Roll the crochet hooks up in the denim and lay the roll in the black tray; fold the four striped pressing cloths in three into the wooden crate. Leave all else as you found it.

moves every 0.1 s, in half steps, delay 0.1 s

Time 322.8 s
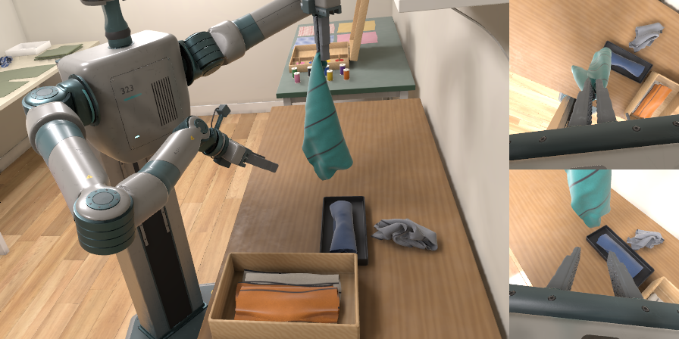C529 R492662537562564545558500419050e419619428 L537607580500600500543500410008e541578655

hold
hold
hold
hold
hold
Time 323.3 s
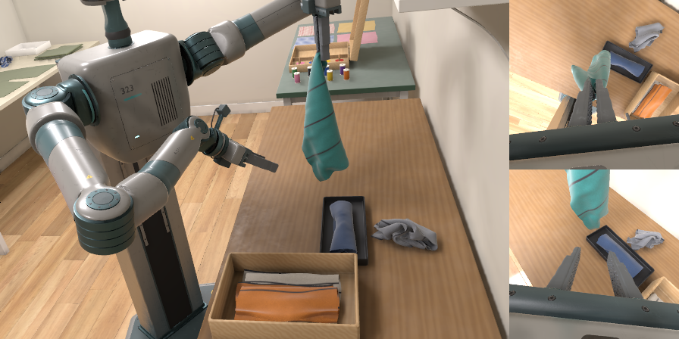C529 R492662537562564545558500419050e419619428 L537607580500600500543500410008e541578655

hold
hold
hold
hold
hold
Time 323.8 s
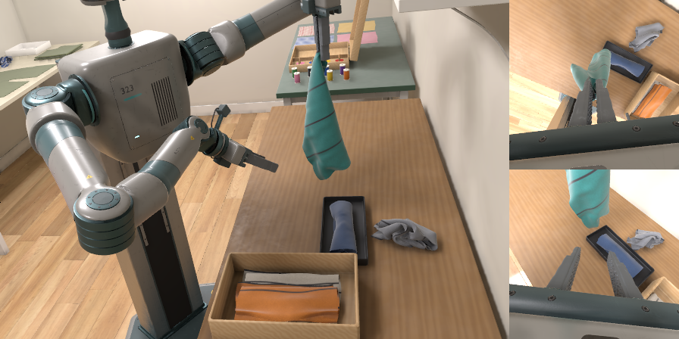C529 R492662537562564545558500419050e419619428 L537607580500600500543500410008e541578655

hold
hold
hold
hold
hold
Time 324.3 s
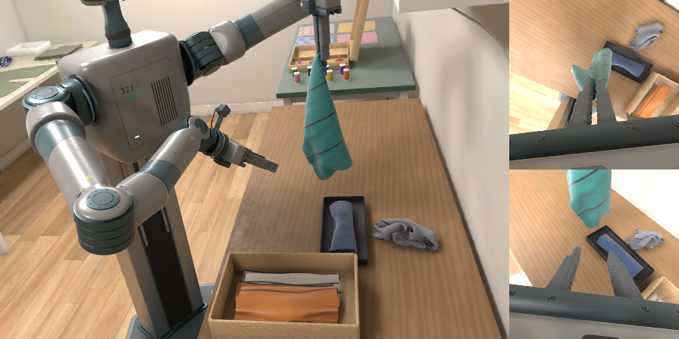C529 R492662537562564545558500419050e419619428 L537607580500600500543500410008e541578655

hold
hold
hold
hold
hold
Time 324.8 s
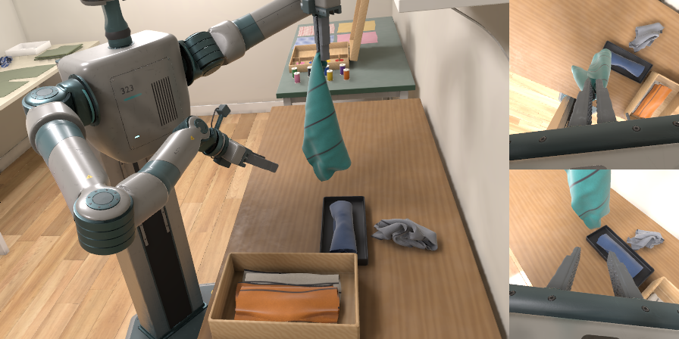C529 R492662537562564545558500419050e419619428 L537607580500600500543500410008e541578655

hold
hold
hold
hold
hold
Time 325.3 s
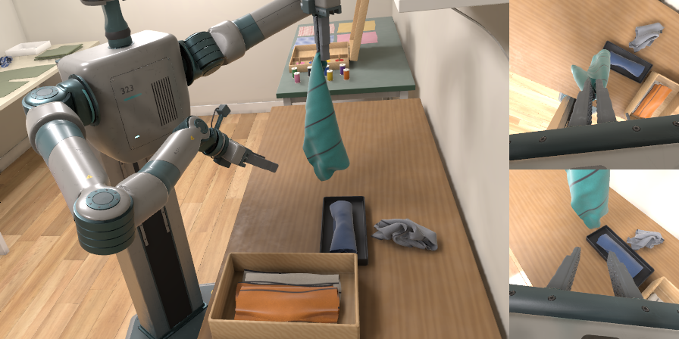C529 R492662537562564545558500419050e419619428 L537607580500600500543500410008e541578655

hold
hold
hold
hold
hold
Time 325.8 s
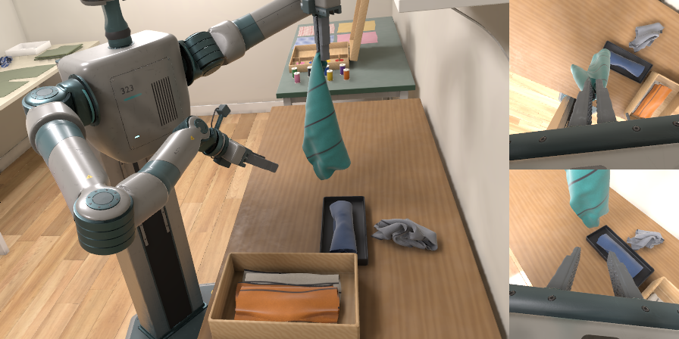C529 R492662537562564545558500419050e419619428 L537607580500600500543500410008e541578655

hold
hold
hold
hold
hold
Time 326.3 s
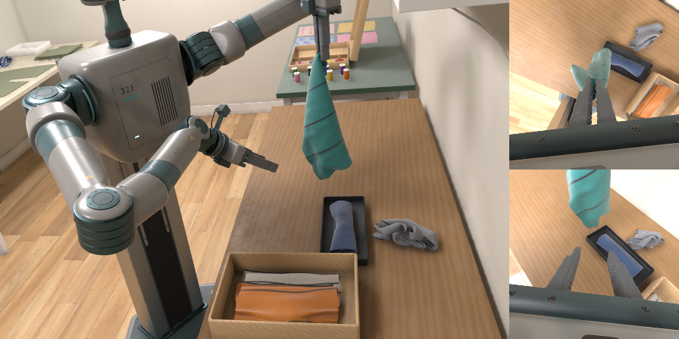C529 R492662537562564545558500419050e419619428 L537607580500600500543500410008e541578655

hold
hold
hold
hold
hold
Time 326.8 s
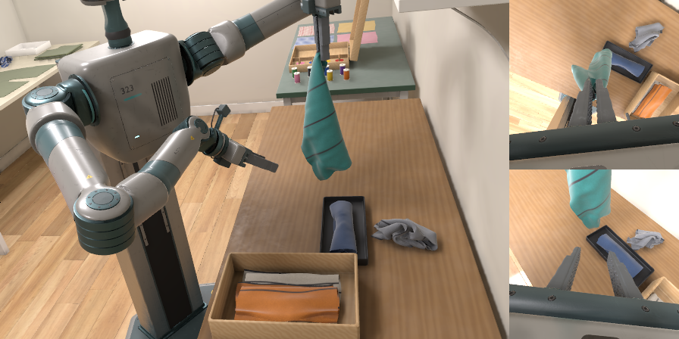C529 R492662537562564545558500419050e419619428 L537607580500600500543500410008e541578655

hold
hold
hold
hold
hold
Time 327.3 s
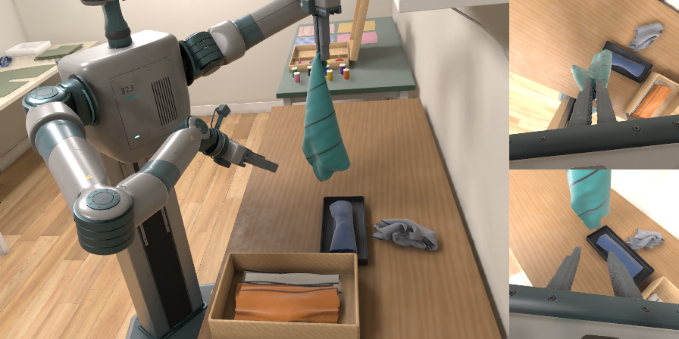C529 R492662537562564545558500419050e419619428 L537607580500600500543500410008e541578655

hold
hold
hold
hold
hold
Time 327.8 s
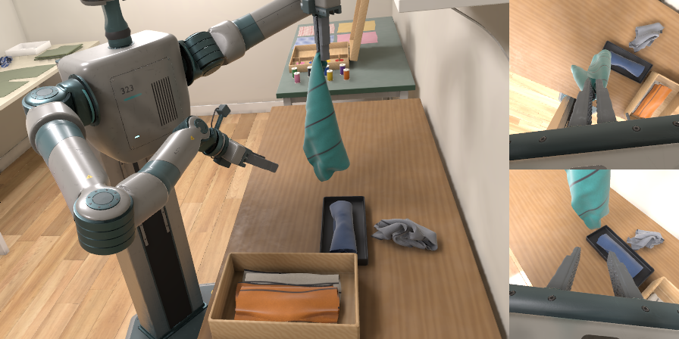C529 R492662537562564545558500419050e419619428 L537607580500600500543500410008e541578655

hold
hold
hold
hold
hold
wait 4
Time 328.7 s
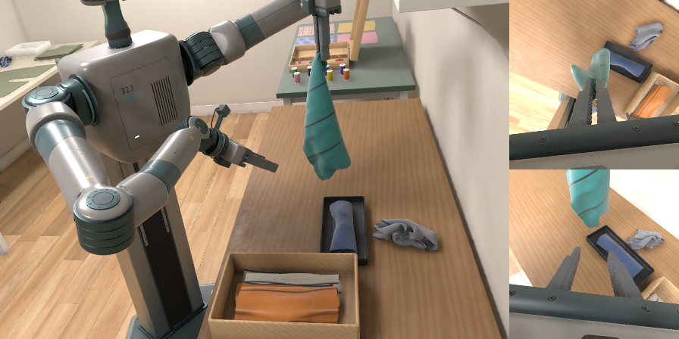C529 R492662537562564545558500419050e419619428 L537607580500600500543500410008e541578655

L496498500500504500500
R496500498500500500504 L496498500500508500500
L494498499500516500500
L494498499500524500500
R497498501 L493500497500534500500
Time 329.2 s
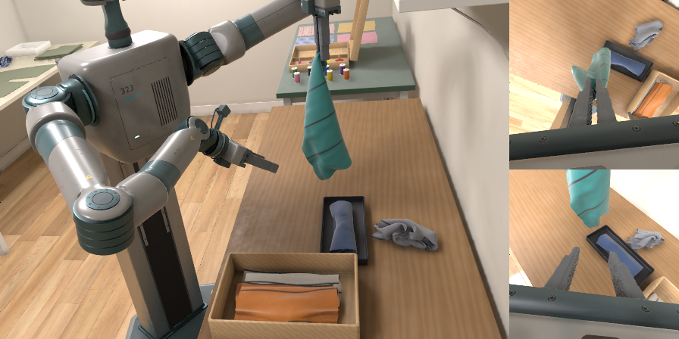C529 R492662536562564545558500419054e419619428 L537607580500600500537500407008e541578655

R497498501500500500504 L491500496500542500500e501498498
L491500496500552500500e501498498
L491500496500558500500e502498496
L489502495500564500500
R496498500500500500504 L489502495500568500500
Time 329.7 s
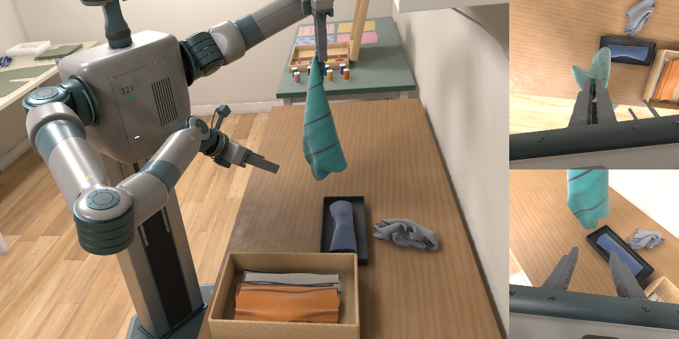C529 R492662536562564545558500419058e419619428 L536608579500600500501500400008e541578654

L489502495500574500500
L489502495500578500500
R497498501 L487502494500582500500
R497498501500500500503 L487502494500584500500
L487502494500588500500e503500493
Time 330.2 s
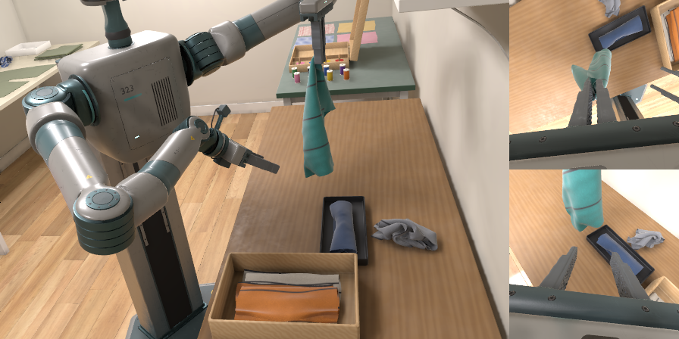C529 R492662536562565545558500419065e419619428 L534609578500600500446500416008e543579653

L487502494500588500500
L487502494498590499500
R497498501499500497504 L486502492498590499500
L488504492500588500500
L487504494500586500500
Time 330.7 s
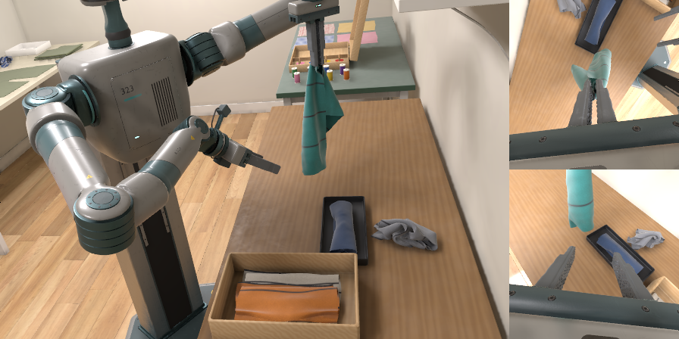C529 R492662536562564544558500419069e419619428 L532610576500600500407500463008e543579652

R496498498500500500500 L487504494500584500500
R496498498500500500504 L487502494500584500500e504500491
L487502494501580498500e504498491
L489502495501576498500e503498493
L489502495500570500500
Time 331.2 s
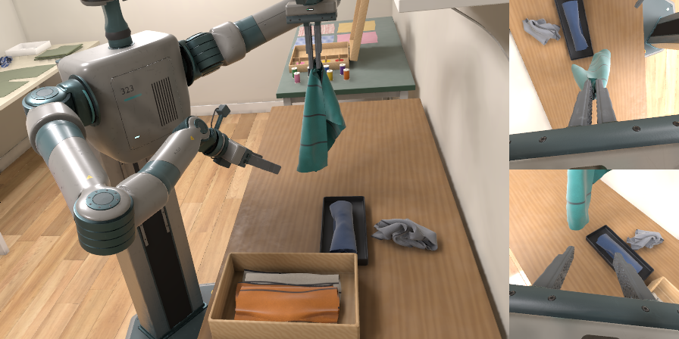C529 R492662536562564544558500419073e419619428 L530611575500600500405500532008e544580649

R497498501500500500504 L491502496500564500500
L491500496500556500500
L491500496498550499500
L491500496500542500500
R496498500500500500503 L492500499500536500500
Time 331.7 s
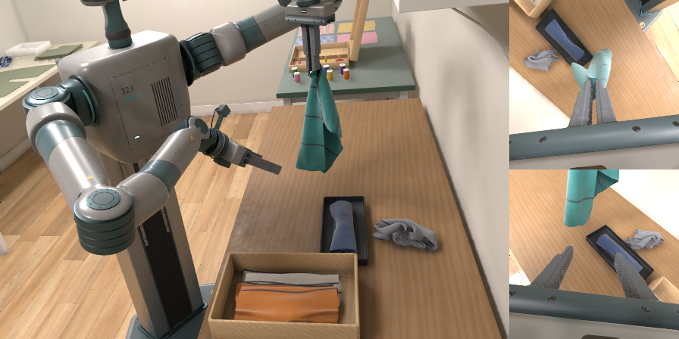C529 R492662536562564544558500419077e419619428 L529612574500600500430500571008e545581648

L494498499500526500500
L494498499500516500500
L496498500500508500500
hold
hold
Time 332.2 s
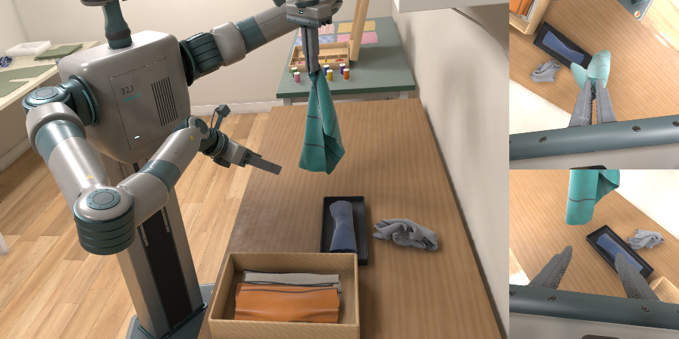C529 R492662536562564544558500419080e419619428 L529612573500600500442500581008e545581648

hold
hold
hold
hold
hold
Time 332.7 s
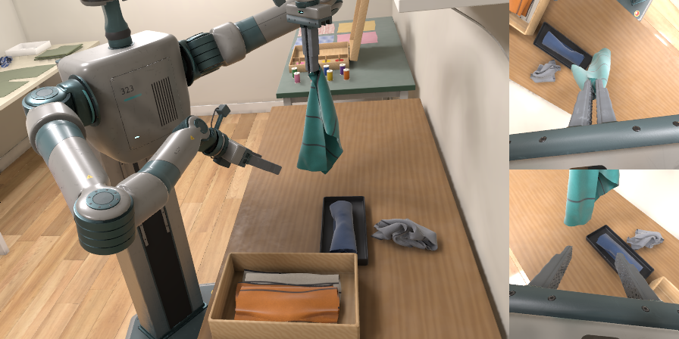C529 R492662536562564544558500419080e419619428 L529612573500600500442500581008e545581648

hold
hold
hold
hold
hold
